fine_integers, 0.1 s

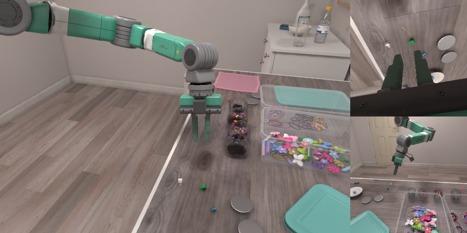R 541 27 138, 12 -30 -95, 99 11 9, 20. Camera 632 -552 559, -24 82 -52, 96 28 0
54103,2685,13841,19066,21041,-2010,2016

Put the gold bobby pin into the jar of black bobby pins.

54123,2131,10618,16973,22118,-2410,2016
